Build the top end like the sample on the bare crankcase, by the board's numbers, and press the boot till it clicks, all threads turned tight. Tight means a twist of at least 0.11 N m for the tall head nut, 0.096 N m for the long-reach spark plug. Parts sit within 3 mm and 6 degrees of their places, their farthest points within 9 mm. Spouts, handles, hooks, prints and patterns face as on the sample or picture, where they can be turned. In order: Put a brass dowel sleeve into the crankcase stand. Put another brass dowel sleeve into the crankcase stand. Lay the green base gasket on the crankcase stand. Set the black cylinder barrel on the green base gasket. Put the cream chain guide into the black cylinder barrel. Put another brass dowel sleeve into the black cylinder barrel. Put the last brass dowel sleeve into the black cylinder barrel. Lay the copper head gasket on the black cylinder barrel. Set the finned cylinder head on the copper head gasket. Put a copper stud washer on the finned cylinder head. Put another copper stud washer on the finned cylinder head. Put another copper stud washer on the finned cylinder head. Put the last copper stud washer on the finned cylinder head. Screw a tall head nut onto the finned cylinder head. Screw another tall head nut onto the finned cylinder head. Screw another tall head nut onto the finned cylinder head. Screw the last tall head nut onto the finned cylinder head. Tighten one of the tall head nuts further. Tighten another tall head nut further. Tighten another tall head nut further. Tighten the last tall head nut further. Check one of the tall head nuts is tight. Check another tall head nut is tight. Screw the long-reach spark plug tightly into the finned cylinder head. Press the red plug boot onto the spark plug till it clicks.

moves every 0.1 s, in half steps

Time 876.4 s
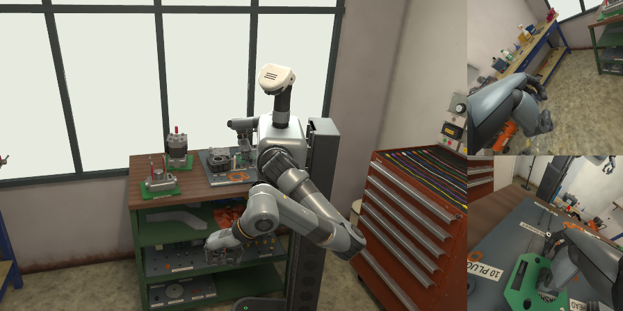C525 R526735729511599503508502400016t517524607i526568608m506544575r487540567e558655685 L496669434500600500597500475010t518472607i526435609m506456575r487460567e587667459

Ri500496501
Ri500496501
Rt500498501i500496501
Ri500496501
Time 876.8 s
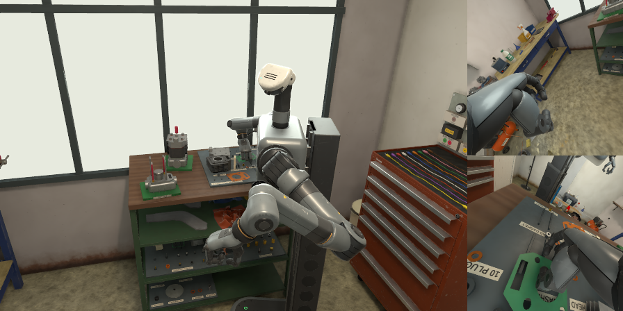C525 R526735729511599503508502400013t518524607i526564608m506544575r487540567e558655685 L496669434500600500597500475010t518472607i526435609m506456575r487460567e587667459

hold
Ri500497501
Ri500497501
Ri500497501
Ri500497501
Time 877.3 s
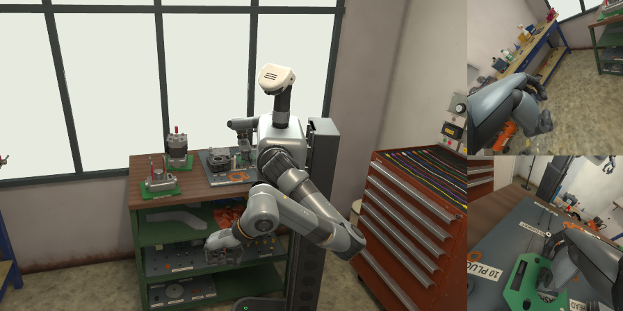C525 R526735729511599503508502400012t518524607i525561608m506544575r487540567e558655685 L496669434500600500597500475010t518472607i526435609m506456575r487460567e587667459

R503512503i500497501
R503510503i500497501
R503504503t499500501i500501501
R501498504t500503500i500499500m500500499r500500499
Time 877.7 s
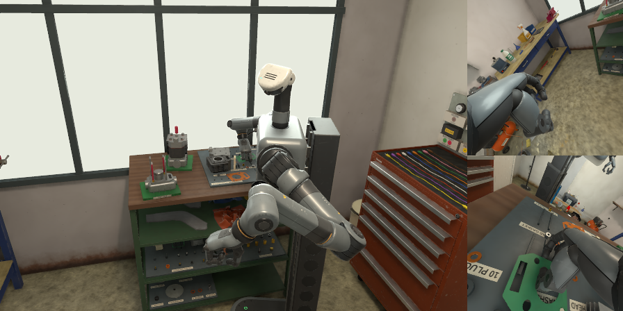C525 R526735729511599503508502400011t517523607i525559608m506544575r487540567e559655685 L496669435500600500597500475010t518472607i526435609m506456575r487460567e587667459

R501486504t501505499i500497498m500500497r500500497
R499474502t501506499i500495498
R500468500m500500497r500500497
R500472500t500504499i499492497m500500497r500500497
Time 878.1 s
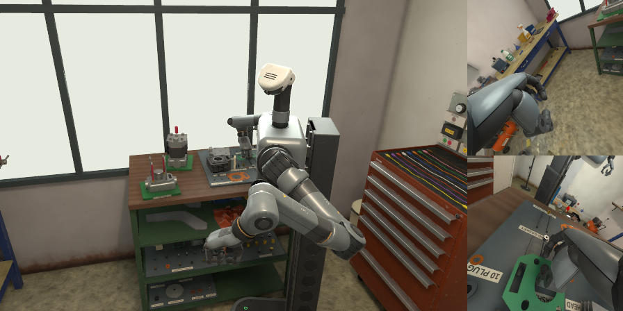C525 R526731729511599503508502400005t518529606i525558608m506544572r487540564e561652685 L496668435500600500597500475010t518472607i526435609m506456575r487460567e587667459

R499486502t500504499m500500497r500500497
Rt500504499i500494498m500500497r500500497
Rt500504500m500500497r500500497
R499502502t500503500i500494498m500500497
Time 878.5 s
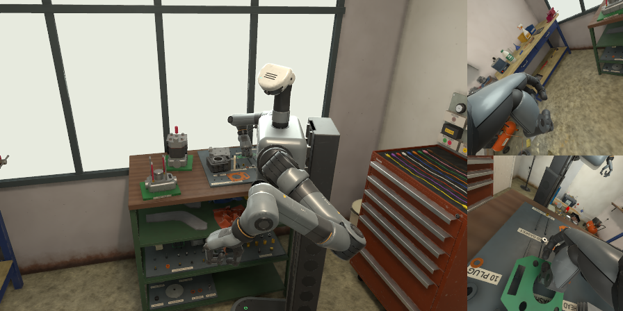C525 R526729729511599502508502400000t518534605i525555607m506544568r487540560e562651685 L496668435500600500597500475010t518472607i526435609m506456575r487460567e587667459

Ri500493498m500500497r500501498
Rt500502500i499493498m500500497r500501498
Rt500502500m500501498
Rr500501499
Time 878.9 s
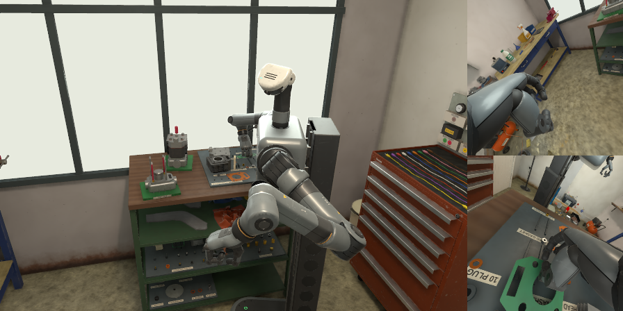C525 R526729728511599502508502400000t518536606i524553608m506544564r487541557e562651685 L496668435500600500597500475010t518472607i526435609m506456575r487460567e587667459

R498500506500504500500
R491500508501516498500t499495501i500502499m500499503r500500502
R487498508503528497500t499489503i501512501m500498507r500498506
R482498509504544495500t499485502i501517500m500500508r500497507
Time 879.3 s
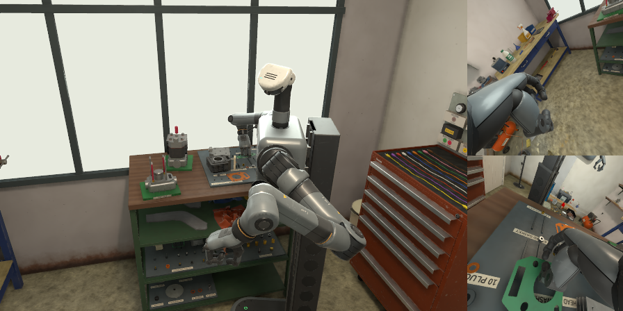C525 R525728729513599502497502400001t518533607i525557608m506544567r487541559e561651685 L496668435500600500597500475010t518472607i526435609m506456575r487460567e587667459

R484498505504556495500t500489502i502516501m500500506r500499507
R482496502504558495500t500493501i501509500m500501505
R485494501504558495500t500497500i500503500m500500503
R484494503502558494500t500499499e518492498
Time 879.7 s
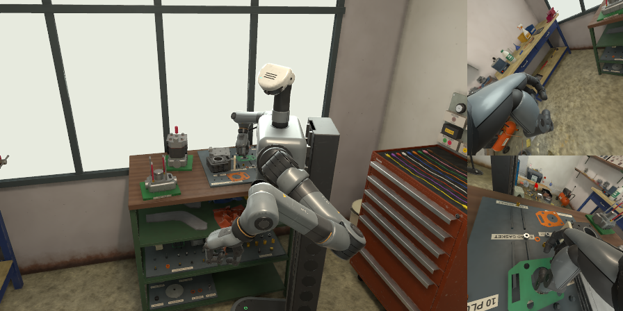C525 R521728730517598498456506410020t517521609i526572609m506544574r487540566e564652685 L496668435500600500597500475010t518472607i526435609m506456575r487460567e587667459

R484496505502558494500
R483496507500558494500
R484496503500558494500
R484496503500558494500
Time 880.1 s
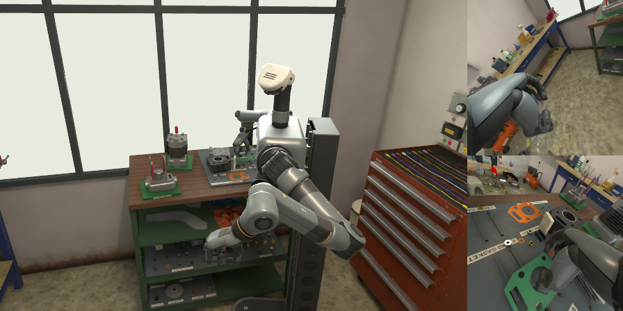C525 R517727731520597489423509437020t517521608i526572609m506544575r487540566e569650684 L496668435500600500597500475010t518472607i526435609m506456575r487460567e587667459

R486496504499558496500e530486493
R484496503498558495500
R484494503498554495500
R489496502499540497500
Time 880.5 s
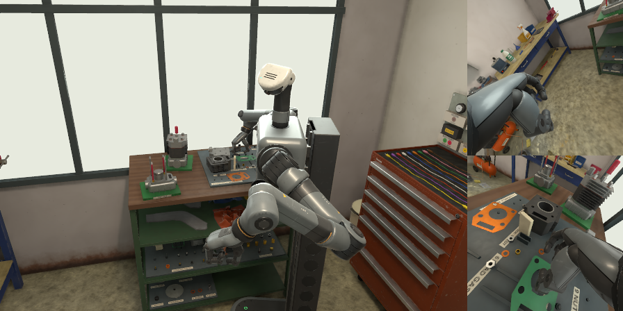C525 R514726731518596479404512475020t517521608i526572609m506544575r487540566e575647682 L496668435500600500597500475010t518472607i526435609m506456575r487460567e587667459

R491498501498524499500
R494498500498514499500
R498500499500506500500
R500500500
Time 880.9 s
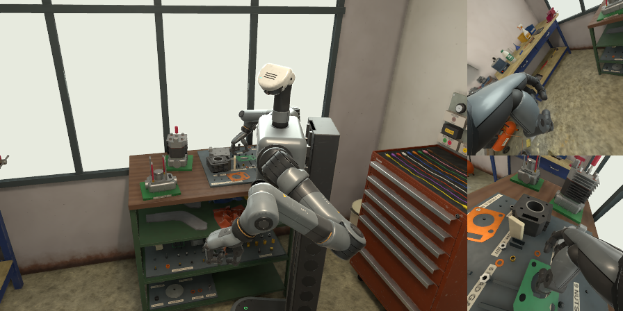C525 R513725731516596476402513487020t517521608i526572609m506544575r487540566e577647681 L496668435500600500597500475010t518472607i526435609m506456575r487460567e587667459

hold
hold
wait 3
R502500501
hold
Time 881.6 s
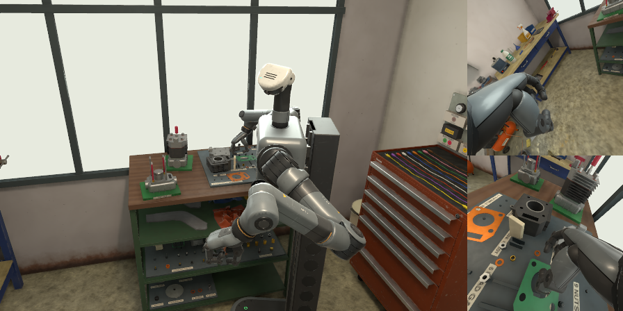C525 R513725731516596476402513487020t517521608i526572609m506544575r487540566e577647681 L496668435500600500597500475010t518472607i526435609m506456575r487460567e587667459

hold
R499506497507504504500
R497512497513508511500
R499518496516508514500
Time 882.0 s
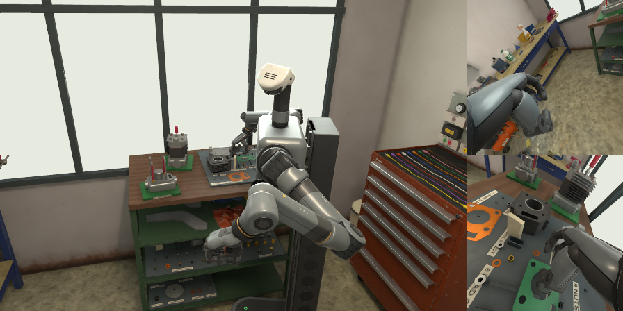C525 R512727731510598482401509492020t517521608i526572609m506544575r487540566e580647679 L496668435500600500597500475010t518472607i526435609m506456575r487460567e587667459

R499524496516506514500e532510479
R499532497513504511500e520512486
R498536499506504506500e504516493
R498532499503502503500
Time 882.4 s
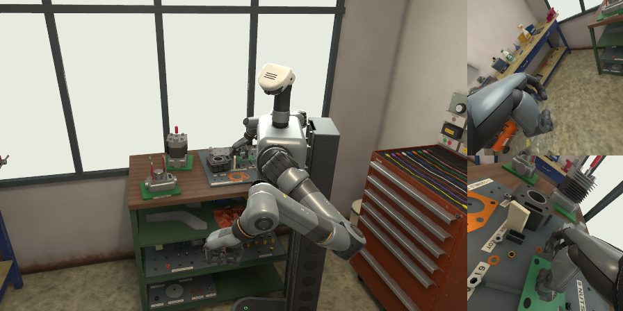C525 R512733731503599489400503495020t517521608i526572609m506544575r487540566e584650676 L496668435500600500597500475010t518472607i526435609m506456575r487460567e587667459

R497522501
R502512501
R500504500
hold
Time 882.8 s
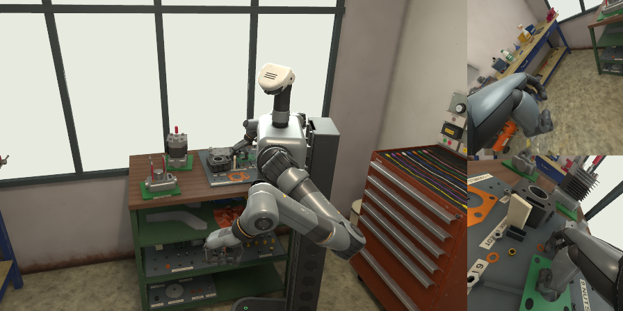C525 R512736731503599490400502495020t517521608i526572609m506544575r487540566e584652676 L496668435500600500597500475010t518472607i526435609m506456575r487460567e587667459

hold
hold
Rt500505500i500495500
R503500499
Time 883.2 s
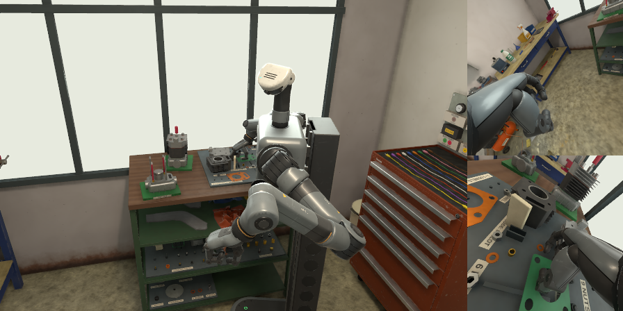C525 R512736731503599490400502495017t517523608i526570609m506544575r487540566e584652676 L496668435500600500597500475010t518472607i526435609m506456575r487460567e587667459

Ri500495500
R500500500i500495500
Rt500501500i500495500
Rt500502500i500495500
